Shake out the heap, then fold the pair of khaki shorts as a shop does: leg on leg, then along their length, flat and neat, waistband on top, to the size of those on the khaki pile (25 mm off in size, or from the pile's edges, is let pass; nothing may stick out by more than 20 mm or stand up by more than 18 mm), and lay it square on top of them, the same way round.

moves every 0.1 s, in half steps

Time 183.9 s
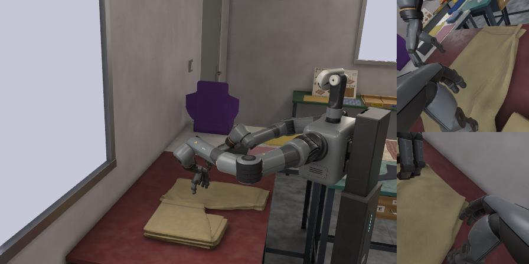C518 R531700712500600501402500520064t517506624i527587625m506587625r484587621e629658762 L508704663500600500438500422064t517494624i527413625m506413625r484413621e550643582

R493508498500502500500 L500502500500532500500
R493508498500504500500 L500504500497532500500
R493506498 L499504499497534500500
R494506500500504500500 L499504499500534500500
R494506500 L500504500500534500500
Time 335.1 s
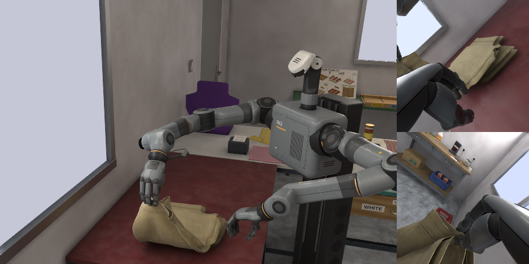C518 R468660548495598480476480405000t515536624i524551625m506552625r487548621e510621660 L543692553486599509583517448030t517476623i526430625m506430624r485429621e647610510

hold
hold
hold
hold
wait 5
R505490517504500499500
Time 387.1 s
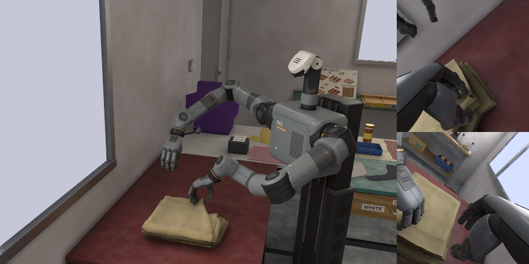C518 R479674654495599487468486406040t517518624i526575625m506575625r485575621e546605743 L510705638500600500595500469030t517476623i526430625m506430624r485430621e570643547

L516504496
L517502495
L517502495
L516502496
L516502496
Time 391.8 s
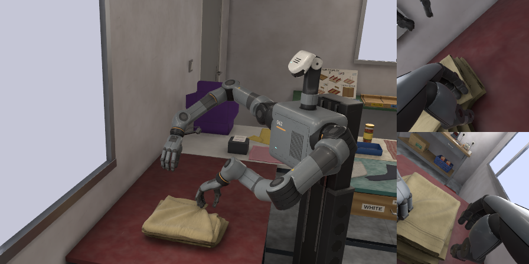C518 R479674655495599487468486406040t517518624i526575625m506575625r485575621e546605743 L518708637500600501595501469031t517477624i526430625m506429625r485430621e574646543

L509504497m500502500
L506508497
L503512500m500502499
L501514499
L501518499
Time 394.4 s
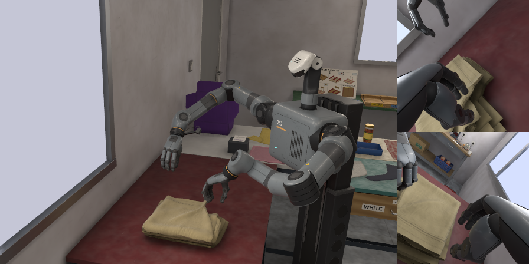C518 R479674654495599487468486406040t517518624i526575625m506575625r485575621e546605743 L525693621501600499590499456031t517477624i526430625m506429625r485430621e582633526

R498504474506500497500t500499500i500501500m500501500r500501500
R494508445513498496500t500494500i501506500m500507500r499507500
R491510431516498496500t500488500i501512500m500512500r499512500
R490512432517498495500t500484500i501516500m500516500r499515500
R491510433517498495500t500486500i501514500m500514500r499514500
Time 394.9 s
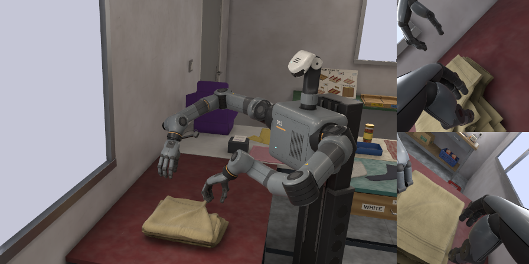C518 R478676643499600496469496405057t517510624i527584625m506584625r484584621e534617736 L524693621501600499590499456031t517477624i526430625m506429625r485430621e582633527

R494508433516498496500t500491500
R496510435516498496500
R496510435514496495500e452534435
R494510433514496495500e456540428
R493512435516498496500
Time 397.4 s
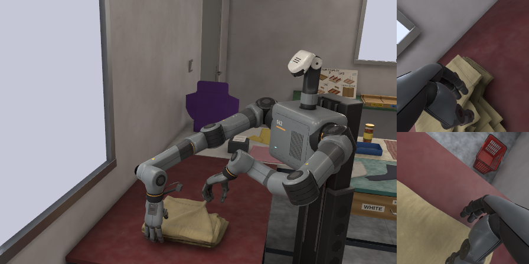C518 R472707585516582555477557421080t516498624i528595625m506595625r483595621e519633644 L524693621501600499590499456031t517477624i526430625m506429625r485430621e582633527

R501506513
R503504514
R501502510
hold
hold
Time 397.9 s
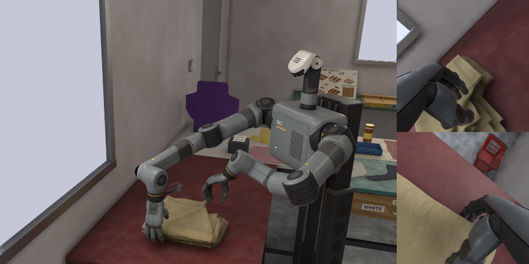C518 R472709587516582555477557421080t516498624i528595625m506595625r483595621e517634648 L524693621501600499590499456031t517477624i526430625m506429625r485430621e582633527

hold
hold
hold
R501500504
R503500509
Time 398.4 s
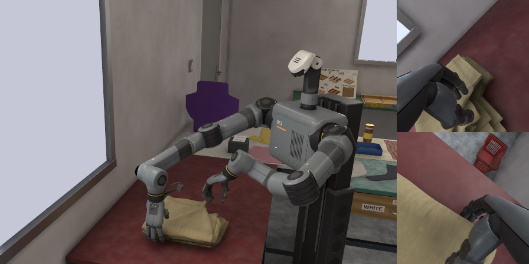C518 R472709587516582555477557421080t516498624i528595625m506595625r483595621e517634649 L525693621501600499590499456031t517477624i526430625m506429625r485430621e582633527

R503500511501500501500
R503498509
R503498509
R503500509
R501500507
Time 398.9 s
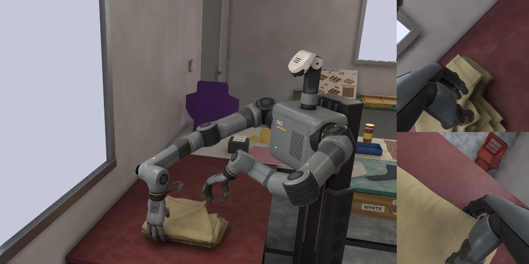C518 R473709590516582555477557421080t516498624i528595625m506595625r483595621e515635654 L525693621501600499590499456031t517477624i526430625m506429625r485430621e582633527

R504500504
R506500506
R506500506m500499500
R504500507i500499500
R506500509m500498500r500498500
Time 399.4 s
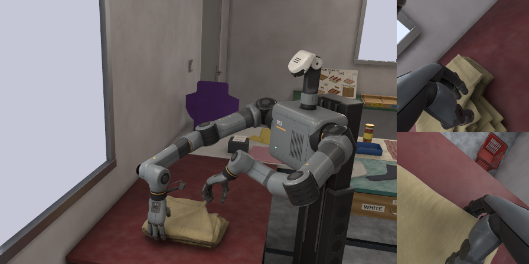C518 R474709591516582555477557421081t516498624i528595625m506596625r483596621e514635656 L524693621501600499590499456031t517477624i526430625m506429625r485430621e582633527

R507500507
R506498506m500498500
R504498504i500499500m500497500
Rr500498500
hold
Ri500499500
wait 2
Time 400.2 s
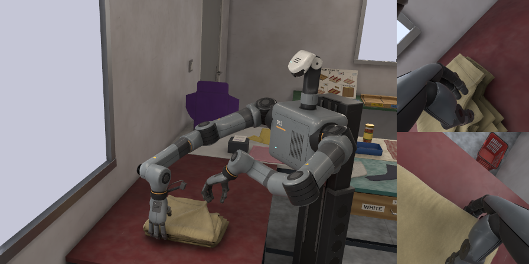C518 R475709592516582555477558422080t516498624i528595625m506595624r483595621e514635658 L524693621501600499590499456031t517477624i526430625m506429625r485430621e582633527

R503498503
R504498504m500497500
R504498504
R504498504
R506498506
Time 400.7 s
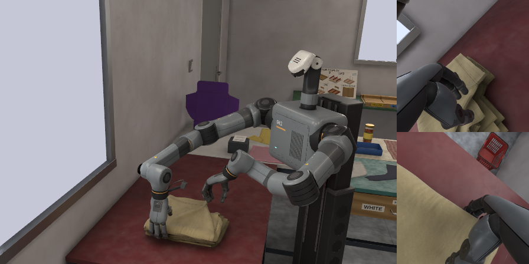C518 R475709593516582555477558422080t516498624i528595625m506595624r483595621e513635659 L524693621501600499590499456031t517477624i526430625m506429625r485430621e582633527

R506498506
R506498503
R506498503
hold
Ri500499501
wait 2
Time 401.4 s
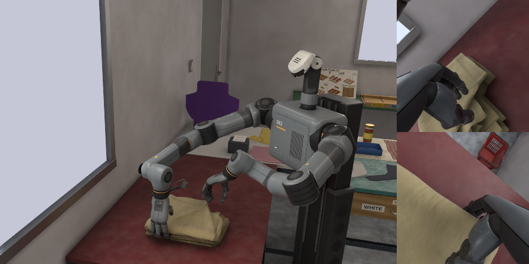C518 R476709594516582555477558422080t516498624i528595625m506595624r483595621e513635661 L524693621501600499590499456031t517477624i526430625m506429625r485430621e582633527

R497498491i500499500 L506496497501502501500t500502499i500497500m500498499r500497500
R495500480499500499500 L510492496t500507499i501492500m500493499r499492500
R495500474m500499501r500501500 L511490495t500509500i501490500m500491500r499490500
R495500474i500501499m500502500r500501500 L510490493
R493500476 L510490493r500497500
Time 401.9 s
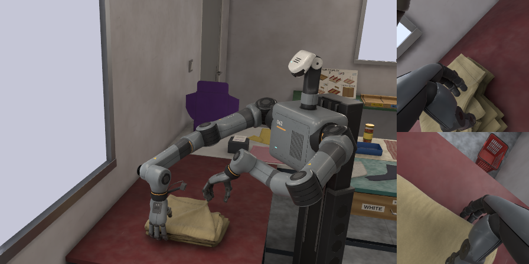C518 R475709590517582555477557421079t516498624i528594625m506593625r483594621e515635654 L526692620500600500590500456045t517484623i526422625m506422624r485421621e584632525

R493498479i500501500 L510490493501502501500
R496482484 L513488490501504501500
R497464491 L513486485500504500500
R499458496 L512484483500506500500
R497458497 L512484483500506500500
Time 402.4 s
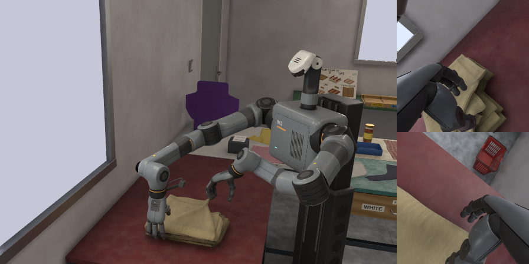C518 R474703585516582555477557421080t516498624i528595625m506595624r483595621e516632650 L530688616500600500588501452050t516486624i527420625m506420625r484420621e588629521

R497458497 L510486482500506500500
R499460499t500502500i500498500m500497500r500498500 L509486480500506500500
R496458513491500503500t500508500i499493500m500495500r501492500 L502484470500510500500
R495456530483500505500t500510500i499490500m500495500r500495500 L496482462500514500500
R495458541480502505500t500504500i500496500m500495500r500495500 L492482457499516499500
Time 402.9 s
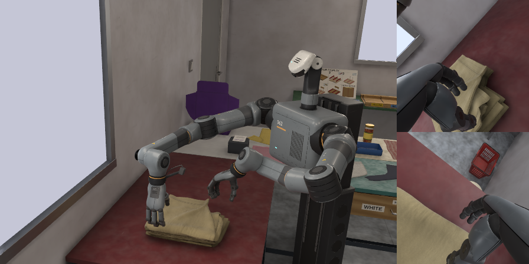C518 R473691587514586550476552418068t516505624i527588625m506591624r484589621e511628660 L531684608499600501583501445050t517486624i527420625m506420625r484420621e595622516

R495460541479502507500t500503500i500497500m500495500r500496500 L492482457499516499500
R497458537479502507500t500501500i500499500m500499500 L491482456500516500500
R498458535480502505500t501507500i500496500m500499500 L492482455500516500500
R497458537480502505500t500499500i500501500 L492484455500516500500e524456493
R496462542480500505500t500504500i500498500m500497500r500495500 L491484456500516500500e523456495
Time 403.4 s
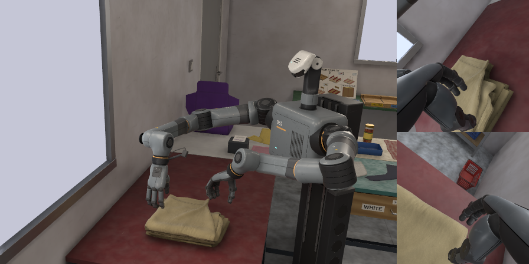C518 R472681597509595531472532410059t517510624i527584625m506587624r484585621e509627684 L529679596500600500574500432050t517486624i527420625m506420625r484420621e603611512

R500472555484500504500t500501500m500498500r500498500 L482486459500514500500e514464497
R504482568487502504500t500503500i500496500m500495500r500496500 L475490463500512500500
R509492575489502503500t500503500i500496500m500495500 L472494463500512500500
R510492577489502503500i500499500m500499500 L471492461500514500500
R509490575489502503500t500510499i500495500m500498500 L471492461500514500500
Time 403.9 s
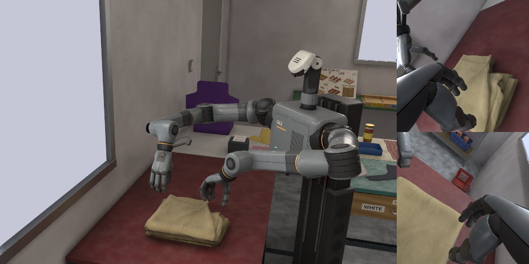C518 R473676615505598518470518406052t517513624i527581625m506582625r484581621e514626708 L522676585500600501564501423050t517486624i527420625m506420625r484420621e605604512

R509490575490502501500t500501500i500499500m500499500 L470492463500514500500
R510490574490500501500t500505499i500495499m500496499 L472492463499514499500
R511490575490500504500t500496500i500501500m500499500 L472492463499514499500
R509492575490502504500 L472492463500514500500
R509490575489502503500 L472492463499514501500
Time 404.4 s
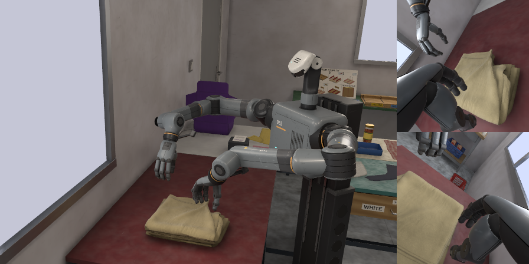C518 R476673635502600507468507406048t517515623i526579625m506580624r484581621e527620729 L514674575501600501553500415050t517486624i527420625m506420625r484420621e602605513

R509490575489500503500 L471492461499514501500
R509492569490500501500 L474492464500512500500e481506507
R506496541494502500500 L485496479e486500505
L493498493500502500500
R500500500500500500500
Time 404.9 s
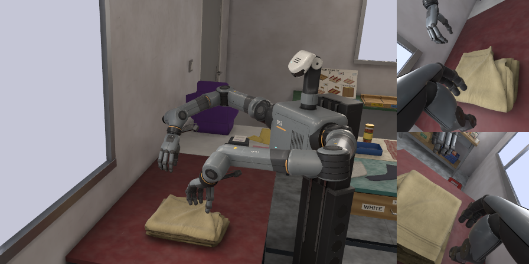C518 R477671649500600500467500406050t517514623i527580625m506580624r484580621e538612739 L509673569500600501546500411050t517486624i527420625m506420625r484420621e599607514

hold
hold
L505508531497490503500t500496500i500503500m500503500r500503500
L506518561496482504500t500494500i499508500m500505500r501508500
L507520574497480503500t500494500i500505500m500505500r500505500
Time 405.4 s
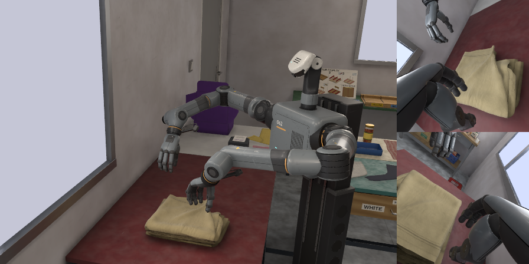C518 R477671648501600500467500406050t517514623i527580625m506580624r484580621e538612738 L509675574499600499552500415044t517483624i526423625m506423625r485423621e598606514

L507520574497480503500t500495500i500505500m500505500r500505500
L507520574497480503500t500496500i500504500m500505500r500504500
R500500500 L509522572499480504500t500499500i500501500m500501500
L509522572497480506500t501495499i500503500m500502500
L509520572496480504500t500498500i500501500
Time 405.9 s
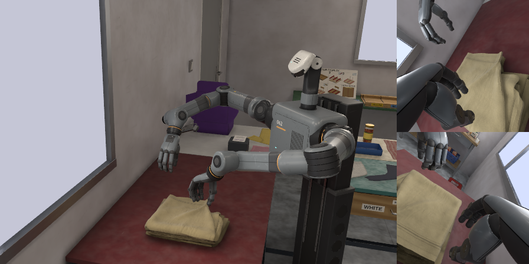C518 R477671649501600500467500406050t517514623i527580625m506580624r484580621e538612739 L511681594496600495567499426033t517478624i526429625m506428625r485429621e591607518

L506520572497478503500t500496499i500502499
Re500498500 L504522571499478504500t500501500i500499500e460544525
L506522567497480506500t500501500i500500501
L510522562496480504500i500500501
L512524561497478503500i500501500
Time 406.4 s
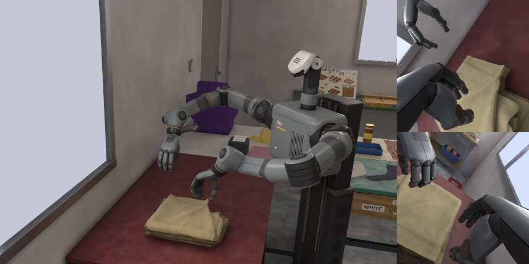C518 R477671649501600500467500406050t517514623i527580625m506580624r484580621e538612739 L513686612494599491579499439030t517476623i526429625m506429625r485430621e580619525

L512526561497480503500
L513526560496480501500
L512526561496480501500
L512526561497480503500
L513526560496480504500
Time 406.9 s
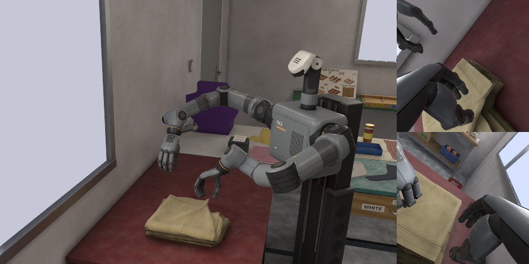C518 R477671649501600500467500406050t517514623i527580625m506580624r484580621e538612738 L517694630494599487591499458030t517476623i526430625m506429625r485430621e570631539

L512526544496484501500e474522550
L509524527497490500500
L507524519499492501500
L507524516499492501500
L506522509
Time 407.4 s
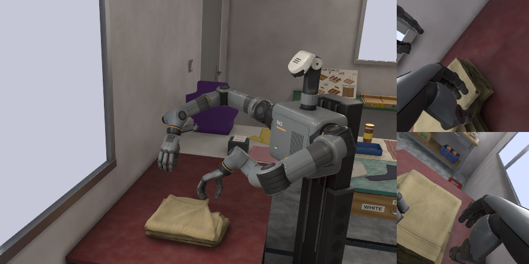C518 R477671649501600500467500406050t517514623i527580625m506580624r484580621e538612738 L519700638495598483595500468030t517476623i526430625m506429625r485430621e565637550

L506520503
L504520499500500500500
L504520499
L510516496
L516510496
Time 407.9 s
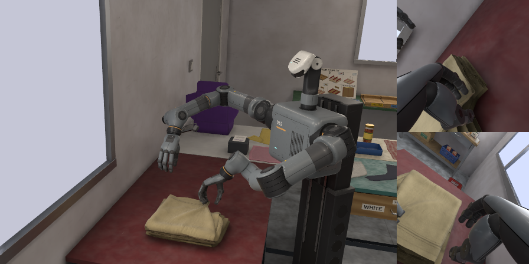C518 R477671649501600500467500406050t517514623i527580625m506580624r484580621e538612738 L521706638495598483595500469030t517476623i526430625m506429625r485430621e566640550

L516506496
L511504497
L507502499
hold
hold
hold
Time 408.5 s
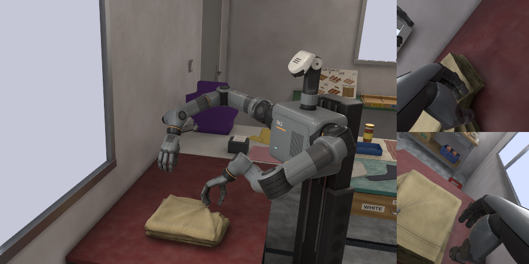C518 R477671649501600500467500406050t517514623i527580625m506580624r484580621e538612738 L523707638495598483595500469030t517476623i526430625m506429625r485430621e567641549

hold
L500502500
L500506500
L500510500
L500510500
L500508500
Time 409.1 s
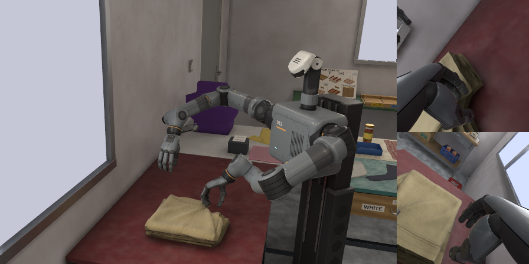C518 R477671649501600500467500406050t517514623i527580625m506580624r484580621e538612738 L523708638495598483595500469030t517476623i526431624m506430625r485430621e567641550

L501510499e499498501
L501512499
L500500500
Li500498501
hold
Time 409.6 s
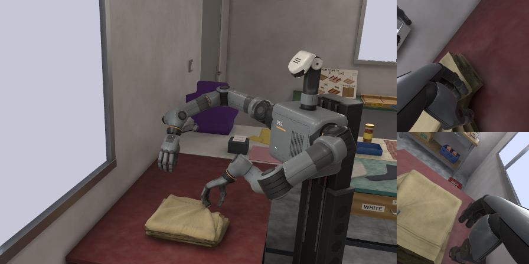C518 R477672649501600500467500406050t517514623i527580625m506580624r484580621e538612738 L523708638494598483595500469029t517476623i526431625m506430625r485430621e567641550

hold
hold
hold
R504518493 L500490500i500498500
R510536487500498500500 L500478500
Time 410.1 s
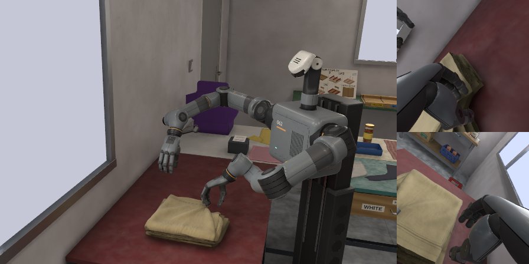C518 R478674648501600500467500405050t517514623i527580625m506580624r484580621e538613738 L523707638494598483595500469030t517476623i526429625m506430625r485430621e567641550

R513542485 L499472499i500499500
R513540485501498501500 L501472496i500501500
R514538483 L506472489504506499500
R513536485499496501500 L509470480507512496500
R513538485 L510472473507514496500
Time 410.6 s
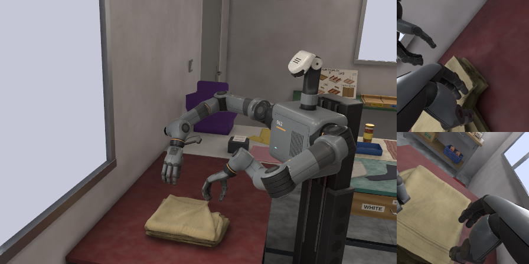C518 R482685643500600500470500405050t517514623i527580625m506580624r484580621e536619737 L524699635496599487593499463030t517476623i526430625m506430625r485430621e568637544

R513538485499498501500 L510472473509516497500
R516538485499498501500 L510472473510516496500
R514536486497496500500 L510472470510514496500
R512532489 L509474461506514497500
R509528494500500500500 L508478451503516497500
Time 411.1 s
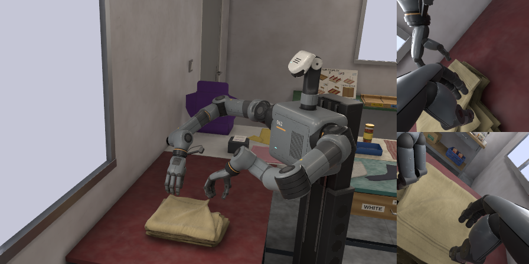C518 R485695640500600498472498404050t517514623i527580625m506580624r484580621e535625736 L527692626497600494587500450030t517476623i526430625m506430625r485430621e576630531

R507524496 L507480446504516496500
R506524494 L507480446506516497500e545454454
R507526496 L508480445504516499500e546452458
R507526496 L507480446503516497500
R507524496 L507478446504516496500
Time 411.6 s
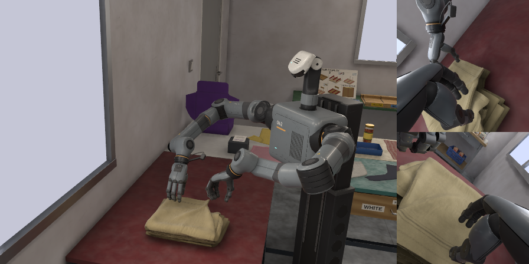C518 R487701639500600498472498404050t517514623i527580625m506580624r484580621e535628735 L529687612499600498579500438030t517476623i526430625m506430625r485430621e589619519

R507522496 L505480451503514497500
R506514497 L503488469501508499500
L502496490
hold
hold
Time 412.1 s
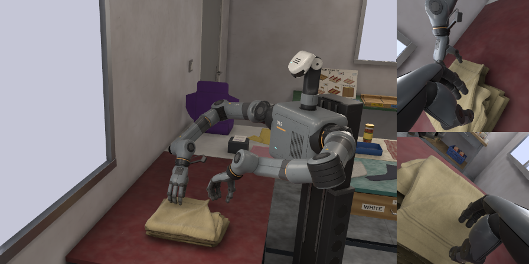C518 R488704638499600498472498404050t517514623i527580625m506580625r484580621e535630734 L529684606500600500574500433030t517476623i526430625m506430625r485430621e595613515

R500502500
R500510500
R500518500
R500520500
R500518500 L500500500
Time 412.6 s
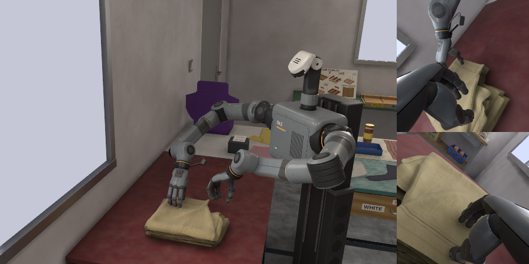C518 R488708638500600498472498404050t517514623i527580625m506580624r484580621e535632734 L529684606500600500574500433030t517476623i526430625m506430625r485430621e595613515

R500512500
R500508500
R500506500
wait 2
R499506501i500500499
R496506501
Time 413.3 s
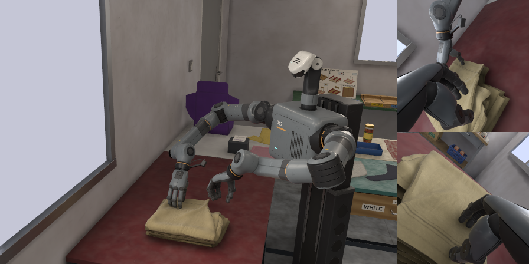C518 R488709638499600498472498404050t517513623i527580625m506580624r484580621e534633734 L530684606500600500574500433030t517476623i526430625m506430625r485430621e595613515

R496504501
R494504503i500501500
R491506503
R491506503t499501500
R491504503t498501500
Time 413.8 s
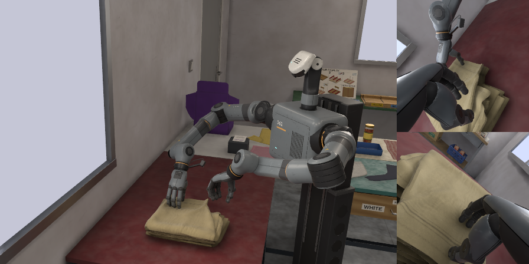C518 R487709638500600498472498404050t518513623i527580624m506580624r484580621e534633733 L530684605500600500574500433030t517476623i526430625m506430625r485430621e595613515

R490504501
R490506501t497500500
R491506503i500501501
R491504503
R491504503i500500501
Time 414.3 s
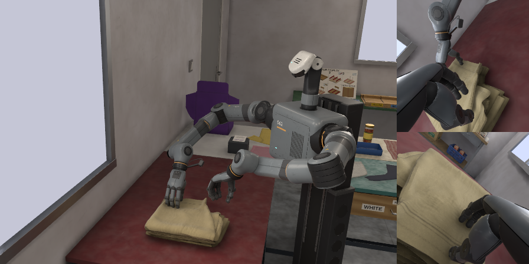C518 R485709638500600498472498404050t518514623i527580625m506580624r484580621e534634733 L530684605500600500574500433030t517476623i526430625m506430625r485430621e595613515

R490506501t497500500
R490506501
R491506503
R491506503
R491506503
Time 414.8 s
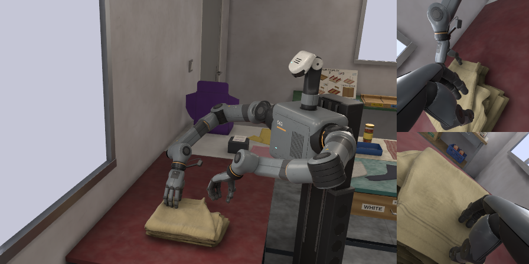C518 R484709638500600498472498404050t517513623i527580625m506580624r484580621e534634732 L530684605500600500574500433030t517476623i526430625m506430625r485430621e595613515

Ri500501499
R494506503
hold
Rt498500501
hold
hold
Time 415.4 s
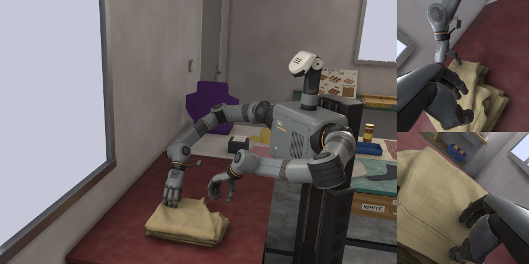C518 R483709638500600498472498404050t517514624i527580624m506580624r484580621e534634732 L530684605500600500574500433030t517476623i526430625m506430625r485430621e595613515

R497498503t498500500 L493506513501494501500t500501500i500499500m500499500r500499500
R497490503 L488512525504488504500
R496484501i500500501 L487512529506486506500
R500480500t500500499 L488510528506486506500
R501480499t501500499i500499500 L490512530506486506500
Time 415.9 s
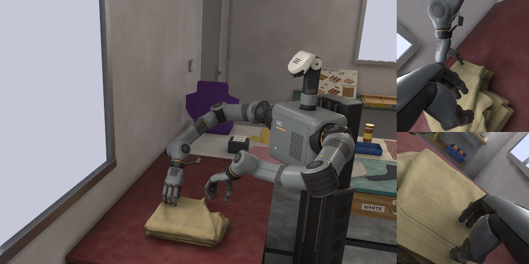C518 R483706639500600498472498404050t515514624i527581625m506580624r484580621e534632733 L527686611496600503581505441032t517477623i526429625m506429625r485429621e592621517

R501478501t502500499 L490514532504484507500
R498468516497500500500 L484518541505482511500
R495458530494500503500 L476522553505478514500
R497454537493502504500 L475524560507476516500e468574550
R497452537493502501500 L476524562507476516500
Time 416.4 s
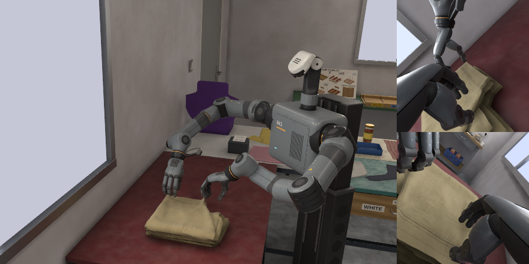C518 R482698643498600496472495404050t517514623i527580625m506580624r484580621e538625738 L522691622487599506588515455032t517477623i526429625m506429625r485429621e585639526

R495452535493502501500 L476524562507476516500
R497454534491500503500 L476524559507476516500
R498460532491500503500 L478524546504478513500
R501468530489502503500 L480524534503482511500
R504472530487502504500 L481524527501484510500e489528544
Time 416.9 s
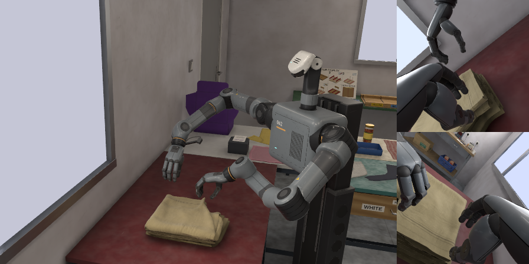C518 R481684653495599486470485406050t517514623i527580625m506580625r484580621e546615744 L515698638471595507593530478032t517477623i526429625m506429625r485429621e580655542

R502476528487502504500 L481524524501486510500e491522539
R501484518491502503500 L488520514
R501494510496500501500 L497520506
R501496504497500500500 L499518499
R501496501497500500500 L500516497
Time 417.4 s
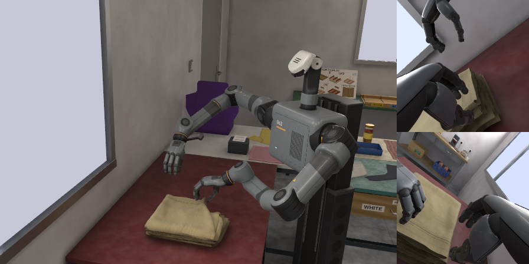C518 R482680657493597479470478407050t517514623i527580625m506580625r484580621e551613747 L512703642467594506593534484032t517477623i526429625m506429625r485429621e580659548

R503496503 L501516499500498500500
R501498504499500501500 L500516500
R500498503
L500502500
L501500499
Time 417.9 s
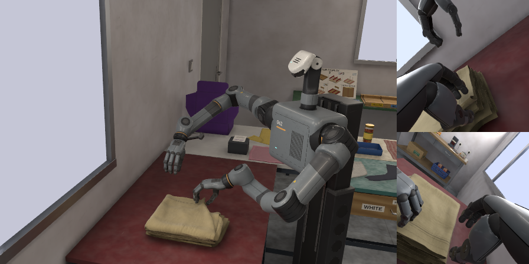C518 R482680658492597478470476408050t517514623i527580625m506580624r484580621e552614747 L512706642467594505593534485032t517477623i526429625m506429625r485429621e581661549

hold
hold
hold
Lt500495500i499506500m500505500r500505500
hold
L500500500i499506500m500505500
